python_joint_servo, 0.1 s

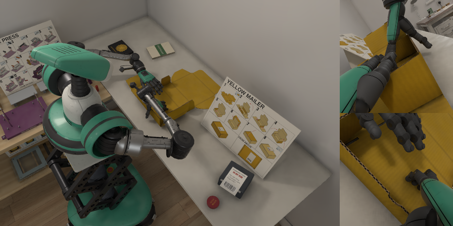R joints 75 32 -86 123 52 -90 79, 358 -2 826, -33 -5 -94, 93 16 -34, 93, tips 15 25 127, 21 132 105, 4 133 104, -12 131 104, -31 125 83. L joints 58 60 -72 90 142 -58 -89, 442 140 809, -9 -49 -87, -6 87 -49, 29, tips 55 -104 74, 27 -143 97, 4 -153 102, -18 -145 98, -40 -123 85. Torso joints 222. Base. Camera -102 -839 2061, 35 50 -79, 81 -58 -1
right.servo_j([1.307, 0.561, -1.493, 2.139, 0.901, -1.567, 1.371])
right.gripper.move(0.093)
right.move_thumb(0.015, 0.025, 0.127)
right.move_index(0.021, 0.132, 0.105)
right.move_middle(0.004, 0.133, 0.104)
right.move_ring(-0.012, 0.131, 0.104)
right.move_little(-0.031, 0.125, 0.083)
left.servo_j([1.005, 1.043, -1.249, 1.578, 2.481, -1.015, -1.560])
left.gripper.move(0.029)
left.move_thumb(0.055, -0.104, 0.074)
left.move_index(0.027, -0.143, 0.097)
left.move_middle(0.004, -0.153, 0.102)
left.move_ring(-0.018, -0.145, 0.098)
left.move_little(-0.040, -0.123, 0.085)
torso.move(0.222)
base.move(0.000, 0.000, 0.000)

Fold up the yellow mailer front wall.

right.servo_j([1.304, 0.559, -1.489, 2.123, 0.924, -1.567, 1.358])
right.gripper.move(0.096)
right.move_thumb(0.016, 0.022, 0.127)
right.move_index(0.021, 0.131, 0.105)
right.move_middle(0.004, 0.131, 0.106)
right.move_little(-0.031, 0.125, 0.084)
left.servo_j([1.007, 1.045, -1.246, 1.581, 2.481, -1.016, -1.558])
left.move_thumb(0.055, -0.104, 0.075)
left.move_index(0.027, -0.144, 0.096)
left.move_middle(0.004, -0.153, 0.103)
